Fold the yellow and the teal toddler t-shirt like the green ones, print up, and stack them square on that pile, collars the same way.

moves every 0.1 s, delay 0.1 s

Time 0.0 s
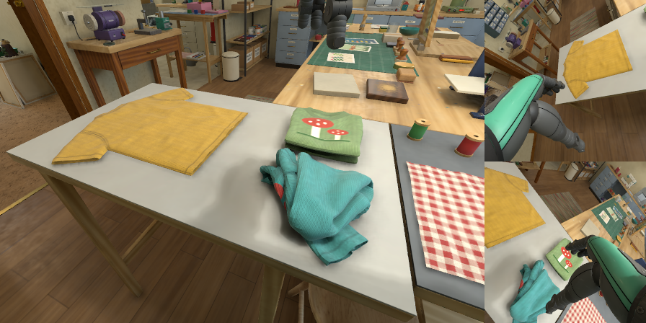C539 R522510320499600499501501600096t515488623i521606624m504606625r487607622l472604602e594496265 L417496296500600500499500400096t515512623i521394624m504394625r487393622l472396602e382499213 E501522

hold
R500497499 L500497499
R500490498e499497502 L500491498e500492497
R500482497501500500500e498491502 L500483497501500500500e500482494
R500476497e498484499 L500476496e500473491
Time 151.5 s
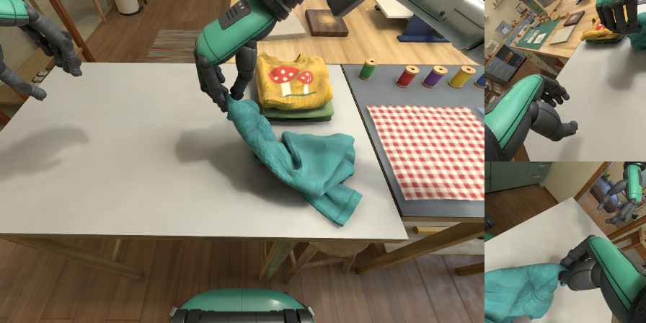C556 R495560319498600499403497478000t515539625i521553626m505549627r487547622l472548609e588541292 L431550320504600508450509414042t515481624i521425626m504425625r487425621l472422610e373528228 E500546

R484482497500507504500
R486483497500506503500e495491504
R487485498499505503500e494490504
R490489498499504502500
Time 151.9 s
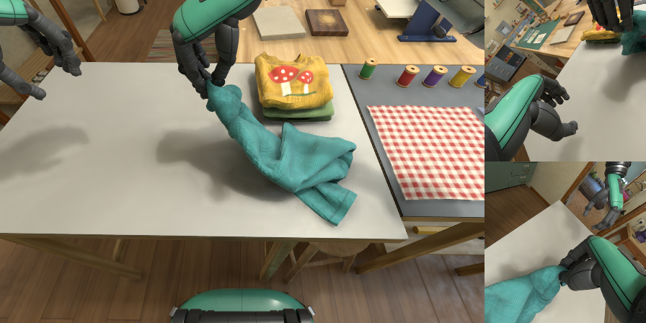C556 R489553318493600500401493487000t515539625i521553626m505549627r487547622l472548609e586538293 L431550320504600508450509414042t515481624i521425626m504425625r487425621l472422610e372528228 E500546

R492491499500503502500
R496495499500502501500
hold
hold
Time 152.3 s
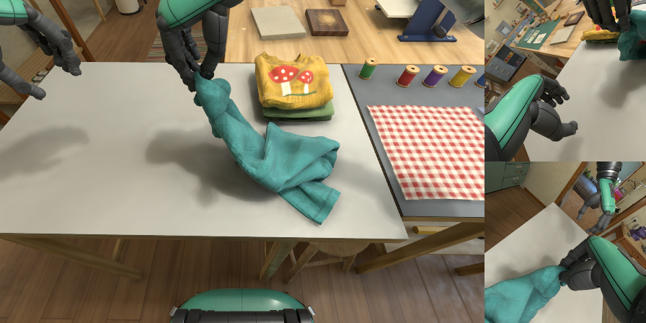C556 R486550318491600499401491491000t515539625i521553626m505549627r487547622l472548609e585536294 L431550320504600508450509414042t515481624i521425626m504425625r487425621l472422610e373528228 E500546

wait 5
R500496499 L500496499
R500490499e495501498 L500490499e500491499
R500483499501500500500e492497496 L500483499e500482498
R500477499e491490494 L500477499501500500500e500474497
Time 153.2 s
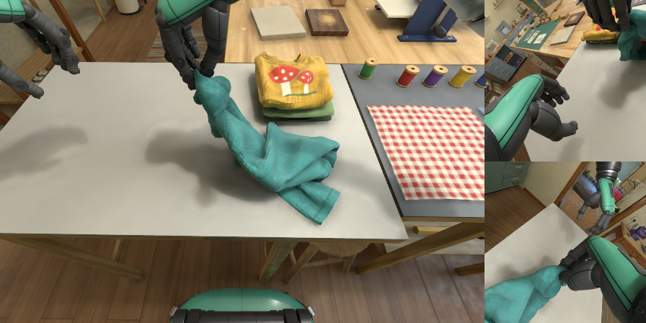C556 R486549318491600499401491491000t515539625i521553626m505549627r487547622l472548609e584537294 L431549320504600508450509414042t515481624i521425626m504425625r487425621l472422610e373528228 E500546

R500475498e492485494 L500475498e500474498
R500470499e491482495 L500471499e501475500
R500474500e493481495 L500474500e501477501
R500477500e495482495 L500477500e501478500
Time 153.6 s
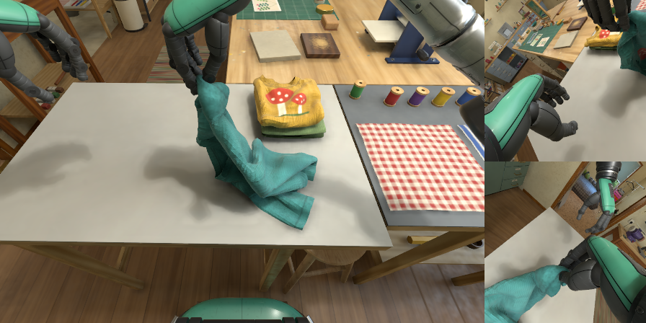C553 R486550322491600500401491491000t515539625i521553626m505549627r487547622l472548609e580542297 L431550325504600509450510414042t515481624i521425626m504425625r487425621l472422610e373529233 E500546

R500479500e495482495 L500479500e501479500
R500479500e495482495 L501479500e501479500
R500479500e496482495 L501479500e501480500
R500480500e496482495 L500479500e501481500
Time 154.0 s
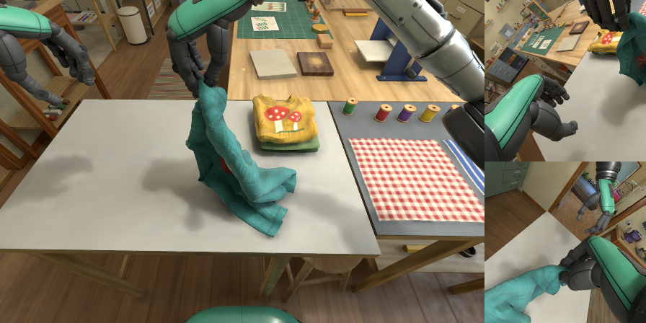C551 R486550326491600500401491491000t515539625i521553626m505549627r487547622l472548609e578545298 L431550328504600508450509414042t515481624i521425626m504425625r487425621l472422610e373530236 E500546

R500481500e496483495 L500481500e501481500
R500480500e496482495 L500481500e501480500
R500478500e496481495 L500479500e501479500
R500477500e496480496 L500477500e501479501
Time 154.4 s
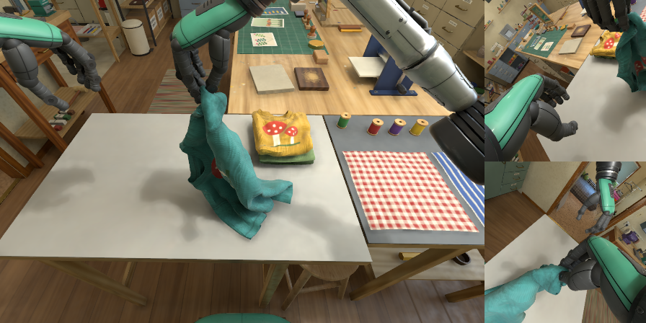C549 R486552329491600500401491491000t515539625i521553626m505549627r487547622l472548609e576547299 L431552331504600508450509414042t515481624i521425626m504425625r487425621l472422610e373532240 E500546

R500479500e496481496 L500478500e501480501
R500480501e496482496 L500479501e501480501
R500479501e495482496 L500480501e501480501
R500478500e495482496 L500479500e501479501
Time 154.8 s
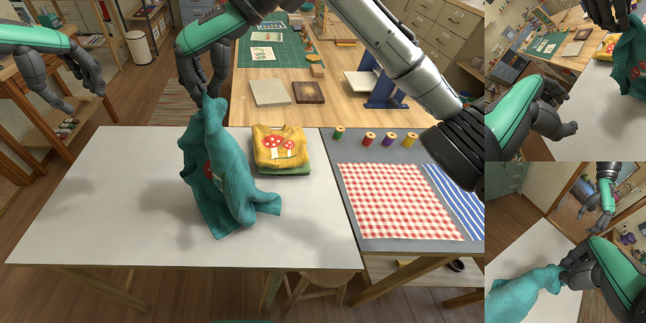C548 R486553332491600500401491491000t515539625i521553626m505549627r487547622l472548609e574549300 L431553334504600508450509414042t515481624i521425626m504425625r487425621l472422610e373534242 E500546

R500480500e495482496 L500480500e501479500
R500484500e496485496 L500484500e500479499
R500491500e496492497 L501490500499500500500e500487500
R500497500499500500500e497499499 L500497500e501496501
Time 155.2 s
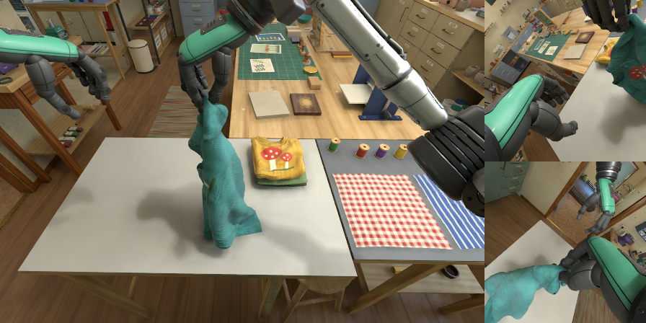C547 R486555334491600500401491491000t515539625i521553626m505549627r487547622l472548609e573552301 L431555336504600508450509414042t515481624i521425626m504425625r487425621l472422610e374536244 E500546

Re498503500
hold
hold
hold
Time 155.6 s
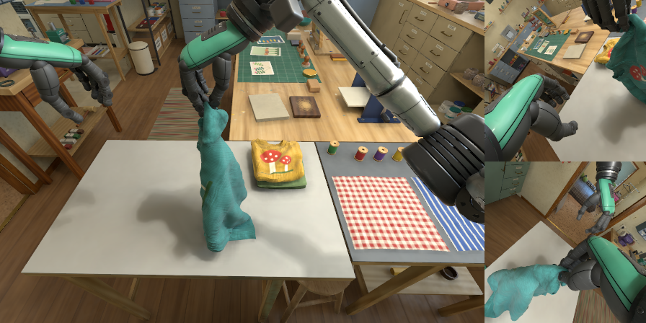C547 R486556334491600499401491491000t515539625i521553626m505549627r487547622l472548609e572554301 L430556337504600507450508414042t515481624i521425626m504425625r487425621l472422610e374536245 E500546

hold
hold
hold
hold
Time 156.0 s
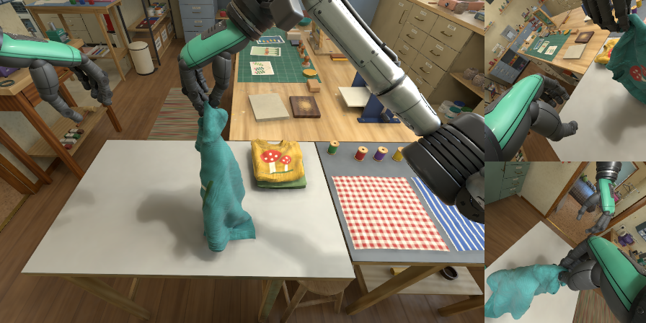C547 R486556334491600499401491491000t515539625i521553626m505549627r487547622l472548609e572554301 L430556337504600507450508414042t515481624i521425626m504425625r487425621l472422610e374536245 E500546

hold
hold
hold
hold
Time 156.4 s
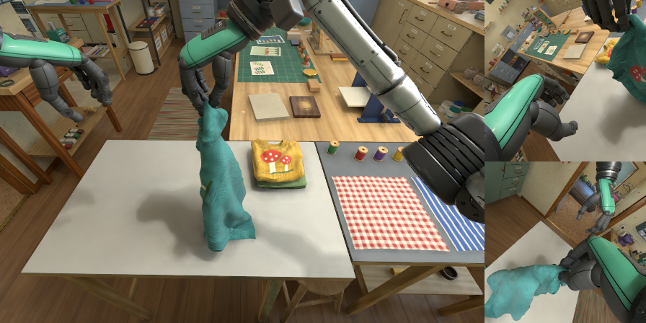C547 R486556334491600499401491491000t515539625i521553626m505549627r487547622l472548609e572554301 L431556337504600507450508414042t515481624i521425626m504425625r487425621l472422610e374536245 E500546

B500502500
B499507500
B498516500
B497525500
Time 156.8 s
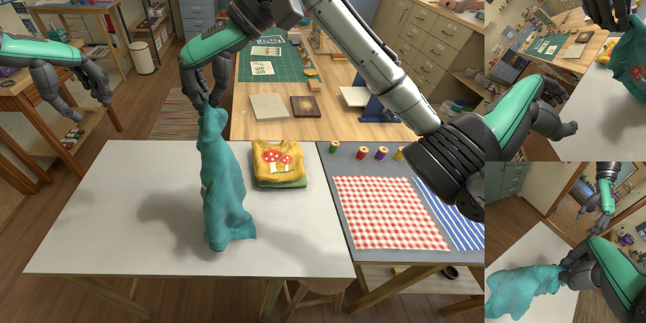C547 R485556334491600499401491491000t515539625i521553626m505549627r487547622l472548609e571554301 L430556337504600507450508414042t515481624i521425626m504425625r487425621l472422610e373536245 E500546

R495499499 B496533500
B495539500
B495544500
B494548500
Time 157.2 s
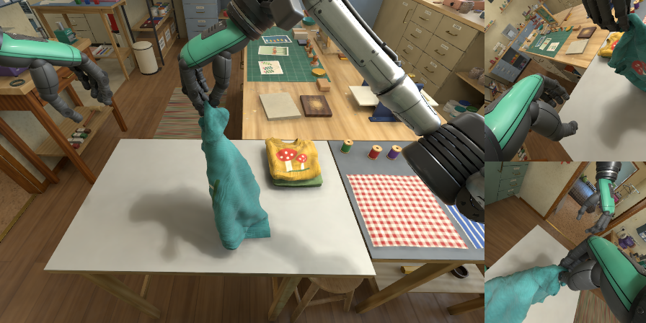C547 R486556334491600499401491491000t515539625i521553626m505549627r487547622l472548609e574554301 L431556337504600507450508414042t515481624i521425626m504425625r487425621l472422610e376536245 E500546

B494550500
B494550500
B494549500
B494547500
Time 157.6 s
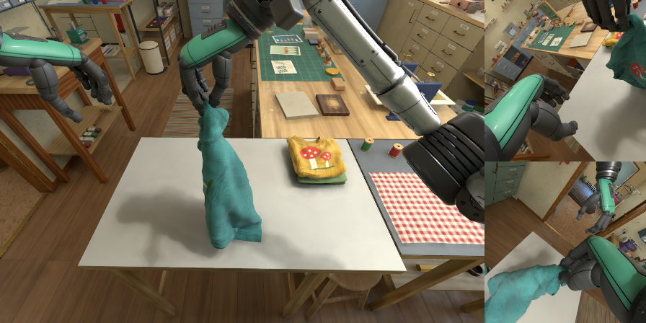C547 R486556334491600499401491491000t515539625i521553626m505549627r487547622l472548609e574554301 L431556337504600507450508414042t515481624i521425626m504425625r487425621l472422610e376536245 E500546

B495543499
B496537499
B497529500
B497521501
